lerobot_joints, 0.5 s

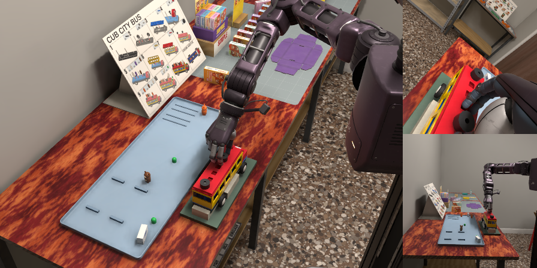R joints 92 60 -124 122 66 -26 9, 397 -132 123, 0 0 -100, 48 88 0, 32, tips 12 17 104, 20 62 106, 6 62 105, -8 34 55, -18 33 49. Torso joints 709. Base. Camera 370 767 987, 7 -75 -66, -100 -10 0
{"j1.pos": 91.8, "j2.pos": 60.2, "j3.pos": -123.8, "j4.pos": 122.1, "j5.pos": 66.0, "j6.pos": -25.9, "j7.pos": 9.4, "grip.pos": 40, "thumb_x.pos": 12.4, "thumb_y.pos": 17.0, "thumb_z.pos": 104.3, "index_x.pos": 20.2, "index_y.pos": 61.9, "index_z.pos": 105.8, "middle_x.pos": 5.6, "middle_y.pos": 61.6, "middle_z.pos": 105.3, "ring_x.pos": -8.0, "ring_y.pos": 34.2, "ring_z.pos": 54.9, "little_x.pos": -18.1, "little_y.pos": 33.1, "little_z.pos": 48.7, "t1.pos": 709.2, "forward.pos": 0.0, "left.pos": 0.0, "turn_left.pos": 0.0}

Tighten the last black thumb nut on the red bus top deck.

{"j1.pos": 86.7, "j2.pos": 56.3, "j3.pos": -114.6, "j4.pos": 109.4, "j5.pos": 113.2, "j6.pos": -39.8, "j7.pos": -59.8, "grip.pos": 40, "thumb_x.pos": 12.1, "thumb_y.pos": 16.7, "thumb_z.pos": 104.3, "index_x.pos": 20.2, "index_y.pos": 62.5, "index_z.pos": 105.8, "middle_x.pos": 5.6, "middle_y.pos": 61.5, "middle_z.pos": 105.3, "ring_x.pos": -8.0, "ring_y.pos": 34.2, "ring_z.pos": 55.0, "little_x.pos": -18.1, "little_y.pos": 33.1, "little_z.pos": 49.4, "t1.pos": 709.2, "forward.pos": 0.1, "left.pos": 0.1, "turn_left.pos": 0.0}
